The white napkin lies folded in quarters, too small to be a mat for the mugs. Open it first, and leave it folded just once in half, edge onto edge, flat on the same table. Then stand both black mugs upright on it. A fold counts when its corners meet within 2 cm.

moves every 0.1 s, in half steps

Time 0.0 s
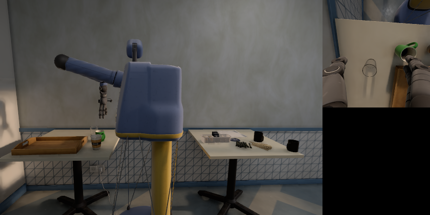C509 R358588695500600500508500400152t500408677i515590678m485590678e314468603

R502496498
R502494498
R502486498e498494504
R502476500e498482504
R502464500e498472504
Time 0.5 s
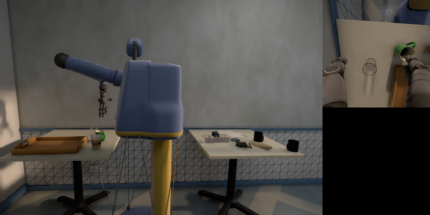C509 R358584695500600499508499400152t500408677i515590678m485590678e314466603

R504456498e498466502
R504448498e500458500
R502450498e500460500
R502454498e498464502
R502454498e498462502
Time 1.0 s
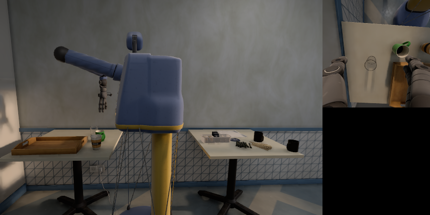C509 R358572695500600500508500400152t500408677i515590678m485590678e315454602

R502458498e498464504
R502458498e498464504
R504454498e498462502
R504456498e498464504
R502456498e498464504
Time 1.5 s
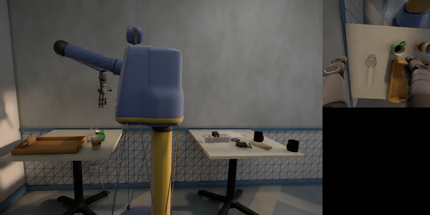C509 R358561695500600499508500400152t500408677i515590678m485590678e315443602

R502454498e498464502
R502456498e498464502
R504458498e498466504
R504460498e496466504
R502458498e496464504
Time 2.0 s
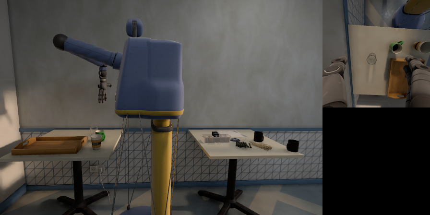C509 R358550695500600499508500400152t500408677i515590678m485590678e315432602

R502452498e498460504
R502450500e498458502
R504454498e498462504
R504458498e498464504
R502462498e496468504
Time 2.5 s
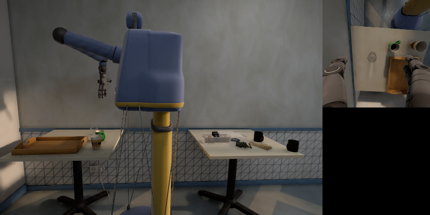C509 R358538695500600500508500400152t500408677i515590678m485590678e315420602

R502468498e494474506
R504480498e494486504
hold
hold
hold
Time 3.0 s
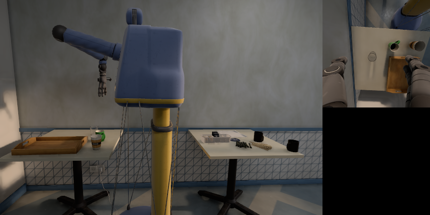C509 R358535695500600500508500400152t500408677i515590678m485590678e314416603

R502494498
hold
R488496505502494500500t500506500i500494500m500494500e504488500
R442498526508478501500t500512500i500488500m500488500e511472491
R399500543512462501500t500511500i500489500m500489500e504494478
R379502549516456501500t500510499i500490499m500490499e496526468
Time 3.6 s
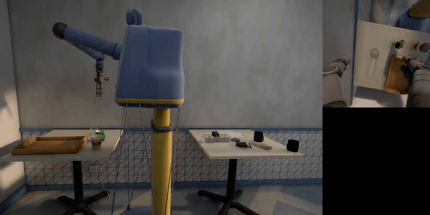C509 R347535701499600504522504403138t500419677i515579679m485579679e315413600

R375504545516454501500t500507499i500490499m500490499e492538472
R375504543516454503500t500506500i500489500m500489500e491542481
R375504541516454505500t500506500i500488500m500488500e491542485
R376504537516454505500t500507500i500489500m500489500e491542489
R374504531518452503500t500508500i500495500m500495500e491546487
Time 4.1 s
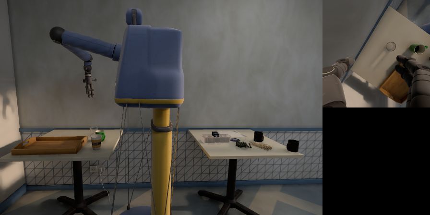C509 R313538714495599516560516422111t500429677i515563678m485563678e314422595

R371504525520454503500t500508500i500496500m500496500
R371508521522456504500i500499500m500499500
R371508519525460506500t500505501i500491500m500491500
R371508515526462506500t500501500i500499500m500499500
R371508513528464506500t500504500i500496500m500496500e496566474
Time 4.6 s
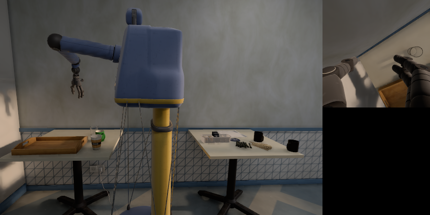C509 R278540721485594531584529455096t500438677i515556678m485556678e312436590

R370512511529464508500t500502499i500503500m500503500e497568480
R370512509529462508500e497574484
R370514507528464506500e496578494
R370514505530464506500
R372516501529464508500e496572502
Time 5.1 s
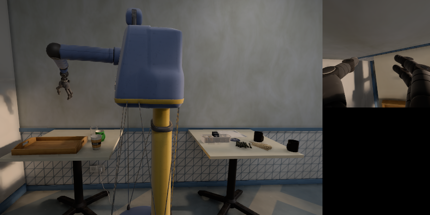C509 R242544726469583546592538493097t500440676i515559678m485559678e311453586

R371514497529464508500e497568512
R387512496525468506500
R437508494514480505500
hold
hold
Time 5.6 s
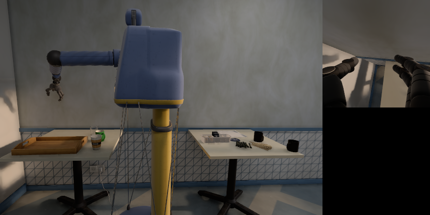C509 R219547726456575550590540518097t500440676i515559678m485559678e311463588

R504494498502500502500
R502496498
R502498498
hold
hold
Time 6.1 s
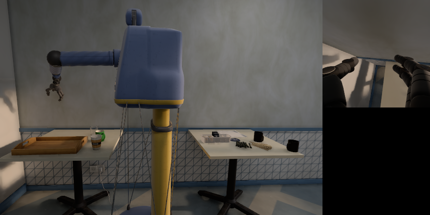C509 R219547726456574551589540519097t500440676i515559678m485559678e311464587

R506494498
R506492498
R506492498
R504494498
hold
hold
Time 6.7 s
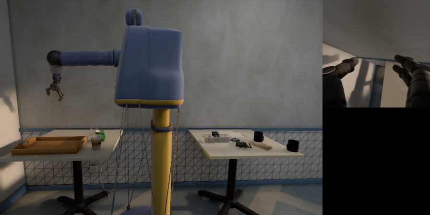C509 R219546726456574551589541519097t500440676i515559678m485559678e311464587

Re499522510
Re502554506
Re505576508
Re507580510
R502496500e507578516
